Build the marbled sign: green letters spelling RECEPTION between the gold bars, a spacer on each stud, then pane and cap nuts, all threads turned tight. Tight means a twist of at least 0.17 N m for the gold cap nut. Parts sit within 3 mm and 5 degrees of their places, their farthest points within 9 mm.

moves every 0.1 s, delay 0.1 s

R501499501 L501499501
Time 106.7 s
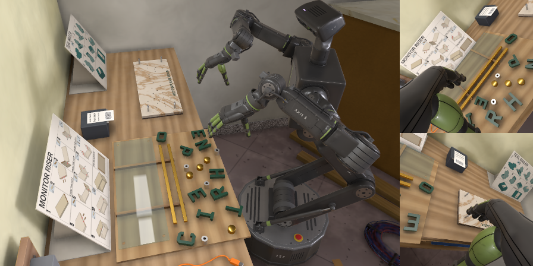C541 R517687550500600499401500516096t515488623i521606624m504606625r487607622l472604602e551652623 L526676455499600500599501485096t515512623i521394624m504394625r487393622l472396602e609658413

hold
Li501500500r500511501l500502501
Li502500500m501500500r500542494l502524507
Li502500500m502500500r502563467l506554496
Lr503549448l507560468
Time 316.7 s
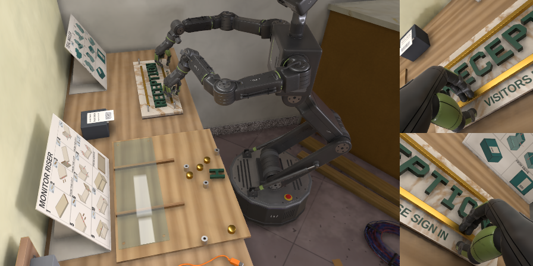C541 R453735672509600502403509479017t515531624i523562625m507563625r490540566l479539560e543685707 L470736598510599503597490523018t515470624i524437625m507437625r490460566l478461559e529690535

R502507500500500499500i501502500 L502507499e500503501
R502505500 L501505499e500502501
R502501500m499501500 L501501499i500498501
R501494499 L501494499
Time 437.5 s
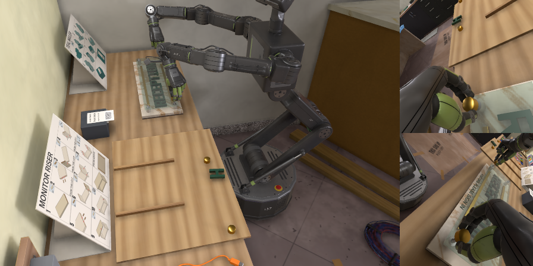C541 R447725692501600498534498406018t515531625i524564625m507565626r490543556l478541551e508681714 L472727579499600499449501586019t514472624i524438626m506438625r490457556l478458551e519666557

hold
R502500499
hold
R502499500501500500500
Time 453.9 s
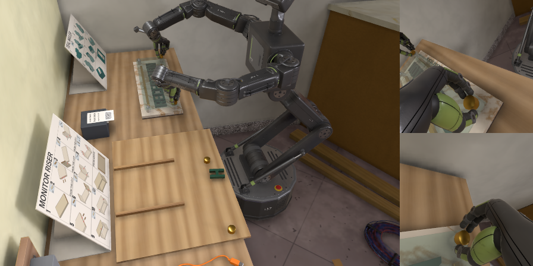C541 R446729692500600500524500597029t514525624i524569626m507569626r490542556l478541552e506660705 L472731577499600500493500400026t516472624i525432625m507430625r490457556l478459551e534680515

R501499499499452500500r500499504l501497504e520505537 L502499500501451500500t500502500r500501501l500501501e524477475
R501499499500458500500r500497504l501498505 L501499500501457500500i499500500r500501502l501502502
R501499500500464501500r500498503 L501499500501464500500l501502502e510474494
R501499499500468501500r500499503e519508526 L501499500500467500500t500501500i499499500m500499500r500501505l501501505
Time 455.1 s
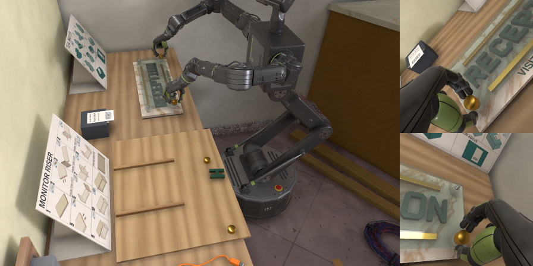C541 R447729692500600500400500508030t514524624i524569626m507569626r490540566l478539560e533672737 L473730577499600501600501509030t515475624i524431625m507430625r490459565l479461559e536659517

R501498501500462500500 L501500499500462500500r500501501
R501498500500463501500 L501500499500462500500
R501499500500463501500 L501500499500463499500e483500531
R501498500501462501500 L501499500500462499500
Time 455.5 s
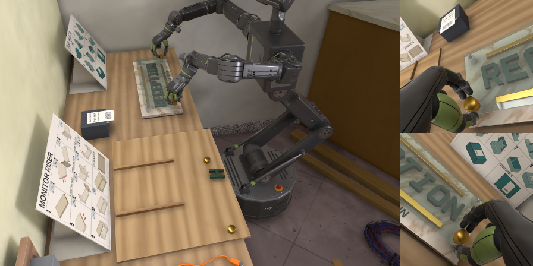C541 R447729692500600500411500454030t514524624i524569626m507569626r490540566l478539560e535674738 L473731577499600501578500562030t515476625i524431625m507430625r490460566l478461560e529659529

R501498499501461501500e483510491 L501498500499461500500
R501499499500459500500 L501499500500459500500
R501500499500454499500 L500499499500455500500
R501498498500450500500 L500499499500452500500e488514532
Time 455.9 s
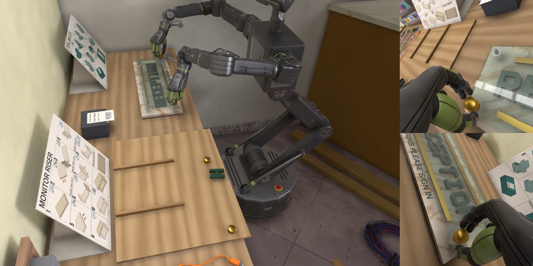C541 R447729693501600500454501411030t514524624i524569626m507569626r490540566l478539560e525677732 L473731578500600501528499596030t515476625i524431625m507430625r490460566l479461560e523663542

R501498498500450501500 L501500499500452500500e491507534
R501497499500454501500 L501499499500455500500
R502498499500466500500 L501498500500466500500e494518518
R502498499500478500500 L502499499500479500500
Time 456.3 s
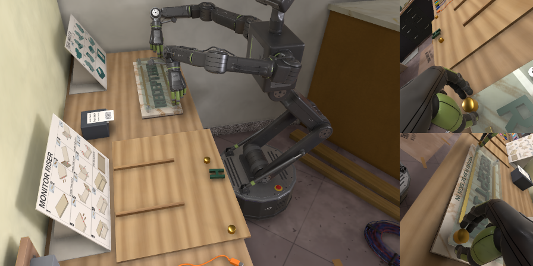C541 R446729692500600499522499402030t514524624i524569626m507569626r490540566l478539560e511678717 L472731578500600501460499592030t515476625i524431625m507430625r490460566l479461560e519668553

R502498500501489500500 L502499499500490500500
hold
hold
hold
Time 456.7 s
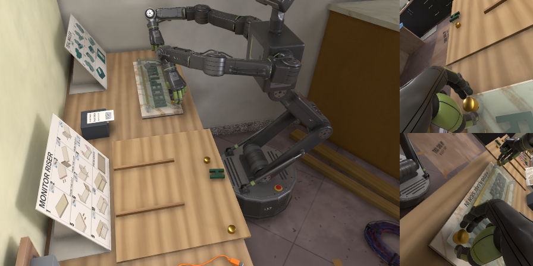C541 R447729692500600499536499407030t514524624i524569626m507569626r490540566l478539560e508678714 L473731578500600501448499585030t515476625i524431625m507430625r490460566l479461560e519670554

hold
hold
R501499499
R501500498
hold
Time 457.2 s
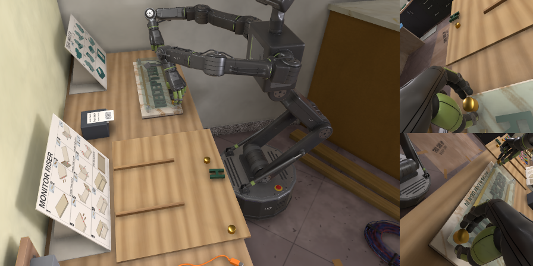C541 R446729692500600500535500406030t514524624i524569626m507569626r490540566l478539560e508679714 L473731578500600501448499586030t515476625i524431625m507430625r490460566l479461560e519670554

hold
hold
R502498500500502500500t501506500i500494500m500494500 L501499499500502501500t500494500i500504500m499505500
R502498500500504500500 L501499499500504500500
R502499499500509500500t501502500i500499500m500498500 L501499499500509500500i500504500m500505500
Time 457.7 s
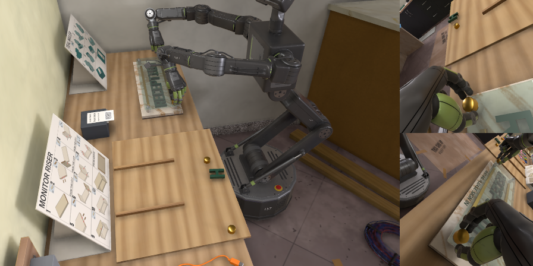C541 R446729692500600500533500406022t515528625i524566626m507565626r490540566l478539560e509679715 L472731578500600501451499587024t515473625i524434625m506434625r490460566l479461560e519669554

R502499499500517500500t501506498i499497499m500497498r500500499l501500499 L501499500500517500500t500496499i499500500m500500499
R502499500500530500500t501513496i499494498m499494497r500500497l501500497 L501498499500530500500t500489497i499502499m500503498r500499498l500500498e505481491
R502498500500541501500t502517495i499492498m499492497 L502499499500541500500t501484495i499505498m500506497r500500497l501500497
R503498499500548501500t502519494i499490497m499491497r500500497l501500497 L503498498500547501500t501483494i500507498m500508497r500500497e510478476
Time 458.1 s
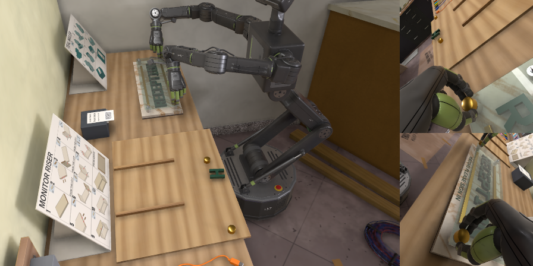C541 R446730692500600500491500400019t515530624i524565625m506564625r490540563l479539557e519679727 L472731578500600501492499600020t516470624i523436625m506435625r490460564l479461558e521663549

R502498498500550500500t502519494m500491496r500500497l501500497 L502498497500549500500t501480493i499507498m500509497r500500497l501499497
R502498498500546500500t502519494i498489497m500490496 L502498497500546500500t500479493i499508498r500500497
R502498498500542501500t502518494r500500497l500500498 L501498497500542501500t500478492i499509497m499510496r500500497l500500498
R502498498500540501500t502517495i499491497m500492497l500500498 L501498497500539501500t499479493r500500497l500500498
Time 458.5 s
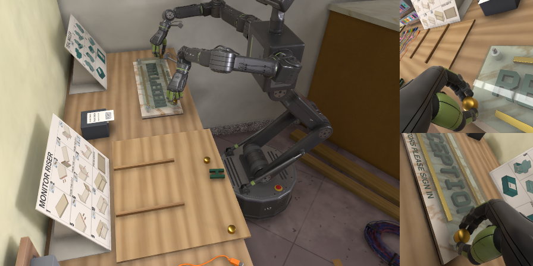C541 R447730692500600500429501429019t514530624i523564625m506564625r491540560l479539555e533678738 L472731578500600501558499582019t517470624i523436625m506436624r491460560l479460555e526657536

R501498498500538500500t502516495r500501497l500500498 L501498497500538500500i499508498m500508497l500500498
R501498498500538500500t503514496i499493498m500493498l500501498e503494501 L501498497500538500500t498480493r499499497l500499498
R501497498500539500500 L501498497501538501500t498481494i499507498m500507497l500499498
R501497498501540500500r499501499 L500498497501540501500t498483494m500507497
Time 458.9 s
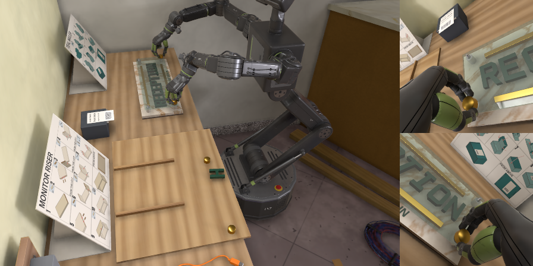C541 R447730692500600499402500480019t513530624i524564625m506564625r491541557l479540552e535676739 L473731578500600501593500537019t517470624i524436625m506436625r490459557l479459552e533657522

R501498498501541500500t503513496l500501499 L500498497500541500500t498484495i499507498r500499499l500499499e519504472
R500498498501542500500t503512497m500494498r499501499 L500498497500541500500m500506497r500498499
R500498498501543499500i499494498r500502499l500501499 L500498497501542500500t497485495i498506498
R500498498501539499500 L500498497501539500500e512507484
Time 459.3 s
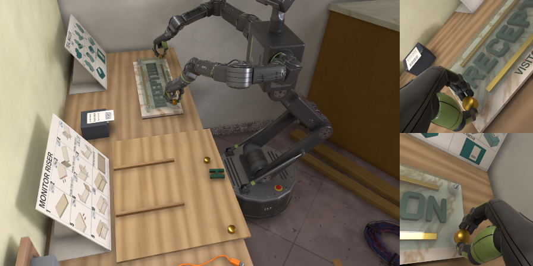C541 R447730692500600499409501542019t514530624i524564625m506564625r490542556l478541551e527674734 L473731578501600500597500475019t516469624i524436625m506435625r490458556l478458551e541660511

R500498498501535500500t504512497 L500498497501535501500t498484495i499507498m500508497
R500498499501533500500 L499498498501532501500t499482494i499509498m500509497
R500498499501533499500 L499498498501532501500t499481494m499510497
R500498498501534499500 L499498498501534501500e496533496
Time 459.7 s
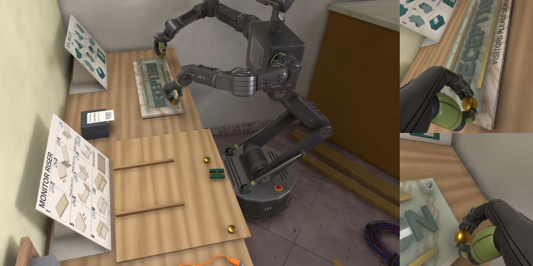C541 R447730692500600499441501581019t515530624i524564625m506564625r490543556l478542551e518673725 L473731577500600500572500431019t516469624i524435625m506435625r490457556l478458551e542666507

R500498498501535499500 L499498498501534500500t499483494
R500498499501538499500e478497471 L499498498501538500500t499484495i499508498m500508497
R500498499501543499500 L498498499501543500500t499486496i499507498
R500498499501547499500e478493463 L498498499501547500500t498488496i499506498m500507497
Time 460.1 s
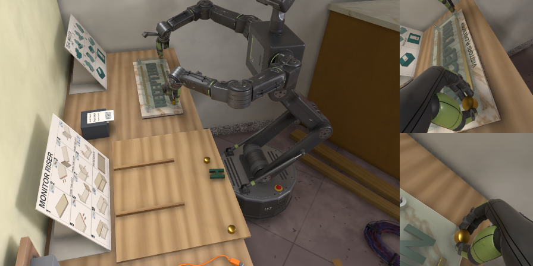C541 R447730692500600499495501600019t515529624i524564625m506564625r490543556l478542551e508673714 L472731577500600500523501403019t516469624i524435625m506435625r490457556l478458551e537678511

R500499499501549499500e479485458 L499498499500549501500t498489497m500506498
R500498499501550500500e482492460 L499497499500550501500t498490497
R500497500501549500500e484501462 L499497499500549500500
R500498500500542499500e488504466 L499497500500542500500m500507497
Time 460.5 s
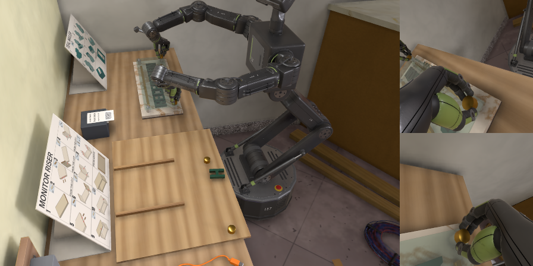C541 R447730692500600500563500578019t515530624i524564625m506564625r490543556l478542551e501670698 L472731577499600501451500413019t516469624i524435625m506435626r490457556l478458551e526681528

R501498500500530500500e490502474 L500497500500529500500
R501497499500518500500 L500497500500516500500
L500497500500507499500t498489497m500508497
Lt498488497i498508498
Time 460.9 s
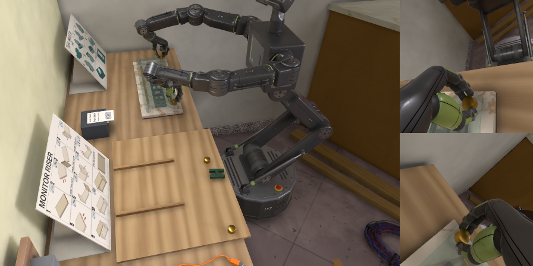C541 R447730691500600500583500555019t515530624i524564625m506564625r490543556l478542551e498671691 L472731577500600501428500431019t516469624i524435625m506434625r490457556l478458551e522681538

hold
hold
R501497500500499500500t501507498i499497499m500497499 L501497500500498501500t499494498i499504499m500505498
R501497500500496500500t500501500i500499500m500499500 L501497500500495501500t500499500i500501500m500501500
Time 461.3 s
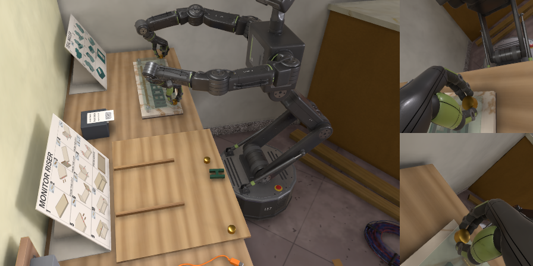C541 R447730692500600500583500556019t515530624i524564625m506564625r490543556l478542551e498671691 L472731577499600501428500431020t516469624i523435625m506434625r490457556l478458551e522681538

R501497499500490500500t500498500i500502500m500502500 L501498500501490500500t500502500i500498500m500498500
R501498499500483500500t500496500i500504500m500504500e504489505 L501498500501483499500t500504500i500496500m500496500
R501498500500470500500 L501498499500470499500
R502497499500458500500i500501500 L502499499500458500500m500498500e522499456
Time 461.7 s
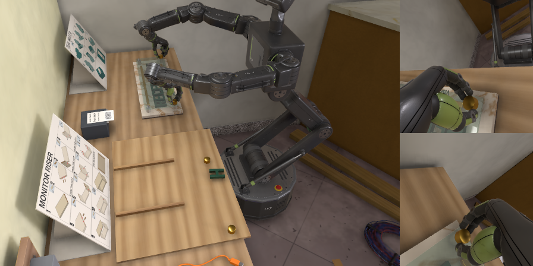C541 R446730692500600500565500576027t514526624i524568625m506568625r490543556l478542551e500666695 L472731577500600500449500414027t516473625i524431625m506431626r490457556l478458551e525681529

R503497498500452500500t500498500m500501500r500498504l500499504 L503499498501451500500t500502500i500501500r500500503l501502502
R503498498500450500500i500501500r500499503l500499503 L503498499501449500500i500501500m500501500r500501504l501503503e529493458
R502499499499450500500i500501500r500498506l501498506 L502499499501449500500t499502500r500502507l500502505
R501499499499452500500r500499504l500499503e521505537 L501499500501451500500e523478474
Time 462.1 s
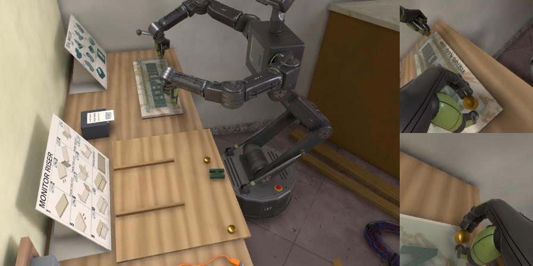C541 R446729692500600500496500600029t514525624i524569625m506569625r490541560l478540555e508659709 L472731576499600500521500402029t516475625i524431625m506431626r490459561l479461555e537678511

R501499499500458500500t501500500r500500504l500500503 L501500500501457500500r500501503l500500503
R501499500500465501500r500500502l500500502 L501499500501464500500r500500502e511471494
R501498500500467501500r500500502l501499502 L501499500501466500500l501500501
R502499500500468500500r500500502l501500501 L501499500500467499500r500500501l501500501
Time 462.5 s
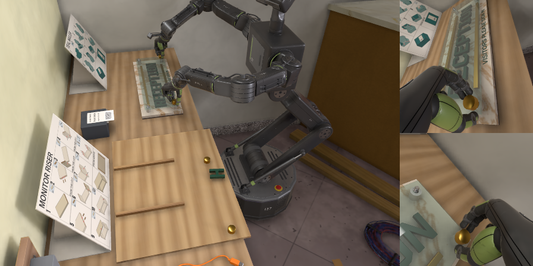C541 R446729692500600500442500581029t515524624i524569625m506569625r490541564l478539558e517662722 L472731576499600501571501430029t515475624i524431625m506431626r490459564l478461558e543665507

R502499500499470500500r500500502l501500501e519514524 L502499500500468499500e499485506
R501499500499470500500r500499501l500500501 L502499500500469500500r500500501l500500501e497497504
R501499500500467500500 L501499499500466500500l500500501
R501498499500462501500 L500499499500461500500
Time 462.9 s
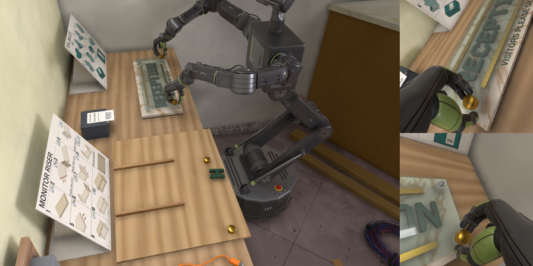C541 R447730692501600500411501545029t515524624i524569625m506569625r490540566l479539560e526667731 L473731577500600501596500471029t515475624i524431625m506431626r490459565l479461559e541661510

R502499500499459501500 L500498499500458501500
R502499501499460500500 L500498500500459501500e481494525
R501498501500462500500 L500499500500461500500
R500498500500462501500 L500500500500462499500
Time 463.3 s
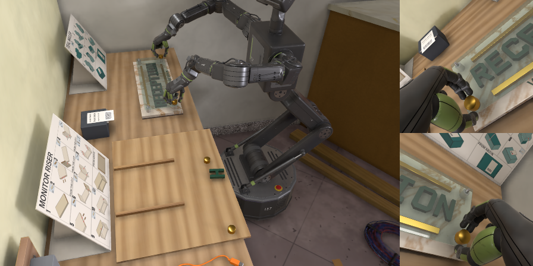C541 R447730692501600500401501487029t515524624i524569625m506569625r490540566l479539560e534672738 L472730577499600501595501531029t515475624i524431625m506431626r490459566l479461559e534659520

R501499499500463501500 L501500499500462499500l500500501e482499531
R501498500500464501500 L501499499500463500500
R501498500500462501500 L501498500500463500500
R501498499500460501500e485512492 L501499500500461500500
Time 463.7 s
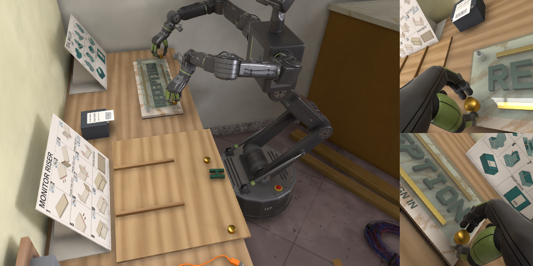C541 R447730692500600500423500436029t515524624i524569625m506569625r490540566l479539560e533674738 L472731577500600502563499577030t515476625i524431625m506431626r490459566l478461560e527660532

R501499499501458500500 L501500500499459500500
R501500500501454500500 L501500500500455500500e486510534
R500498498500451500500 L501499499500452500500
R501498498500451500500 L501499498500452500500e490509533
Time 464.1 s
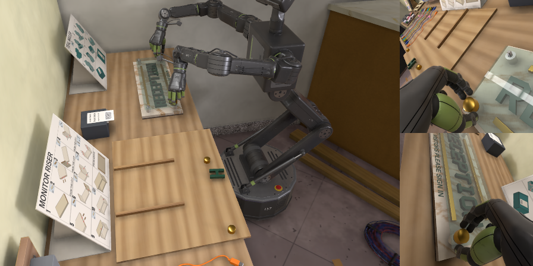C541 R446730692500600500481500402029t515524624i524569625m506569625r490540566l479539560e521678729 L473731578499600501501499600030t515476625i524431625m506431626r490459566l478461560e521664546

R501498498500454500500 L501499499500455500500
R502497499500465500500 L501498500500466500500e494518518
R502498499500478500500 L501499500500479500500
R502498500501490500500 L501499499500490500500
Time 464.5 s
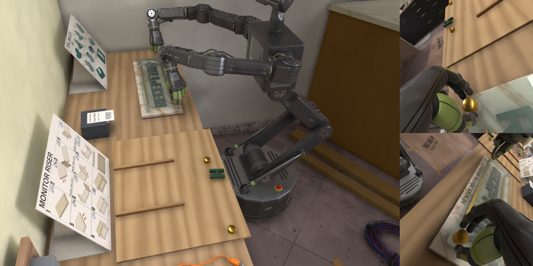C541 R446729692500600499533499406029t515524624i524569625m506569625r490540566l479539560e509679715 L472731577500600501451499587030t515476625i524431625m506431626r490459566l478461560e519670554

R502498500501497500500
L502499499
hold
Rt500505500i500496500m500495500 Lt500494500i500505500m500506500
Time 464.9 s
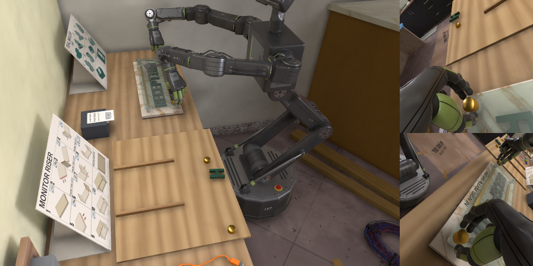C541 R446729692500600499535499406029t515524624i524569625m506569625r490540566l479539560e508679714 L473731578500600501448499586030t515476625i524431625m506431626r490459566l478461560e519670554

R502499499500501500500 L500499499500502501500
R502499500500504500500i500496500 L501499500500504501500t500498500i500502500m500502500
R502499500500510500500t500504499i500499500m500499499 L501498500500509500500t501494498i500501499m500502498l501500499
R502499500501517500500t501513496i499495498m500494497r500501498l500500498 L501498500500517500500t502486496i499504499m500506497r500500497l501500497
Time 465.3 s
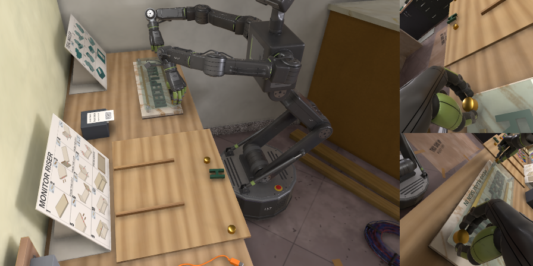C541 R446729692501600500528499404022t515528624i524566625m506565625r490540566l479539560e510679716 L472731578500600501455499589022t515472625i524435625m506435626r490459566l479461560e519669553

R502499500501529501500t503522493i498490497m500490496r500500497l501500497 L501499499500530500500t502482494i499507498m500508496e505480491
R502499500500541501500t503523492i498489496m500489495r500500497 L502498498500541500500t500486496i499505498m500507497r500500497l501500497
R503498499500548501500i498488497m500489496r500500497l501501497 L502498498500547500500t500484495i499507498m500509497r500500497l501499497e510478477
R502498499500550500500r500500497 L502498498500549500500t500481494i499508498m499510497
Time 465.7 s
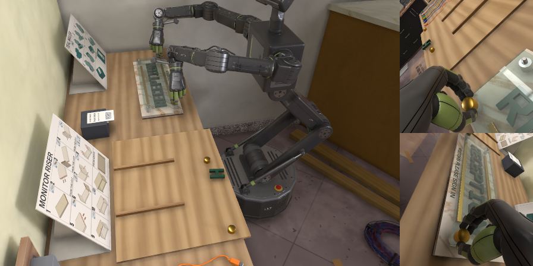C541 R447730692500600501473501404018t514531623i523565625m506564625r490540562l479539556e523678731 L472731578500600501510499599019t516470624i523437624m506436624r490460562l479461556e522661546

R502497498499546501500r500500497l500500498 L502497498500546500500t500478493i499509498m499511497r500500497l500500498e512492468
R502498498499542501500t504520493r500500497l500500498 L502498498501542500500m500510496l500500498
R502498498500540500500t503517494i499491497m499491496l500500498 L501498498501539501500t498482494i499507498m500508497r500499497l500500498
R501498498500538500500t503516495m499492497r500501498l500501498 L501498498500538501500t498485495i499505498m500506497l500499498e515495470
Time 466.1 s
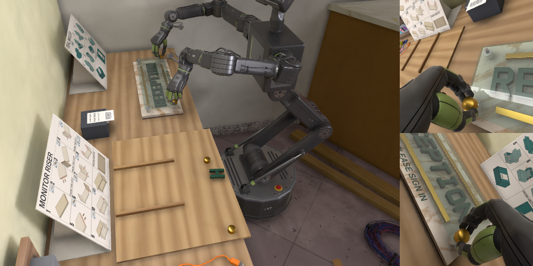C541 R447730692501600500419501441018t514531624i523565625m506563625r491540559l479540553e534678738 L472731578500600501569499573018t517470624i523438625m506437625r490459559l479460553e527658532

R501498498500538500500t503514496i499493498m500493497l500501498 L501498498500538500500t497489497i499503499m500504498
R501498498500539500500r499501498 L501498498501539500500t497490497i500503499r499499498l500499499e518499470
R501498498500540500500t503514496l500501499 L501498497501540500500l500499499
R501498498501541500500r499501499 L501498497501541501500t497489497m500506498r500499499
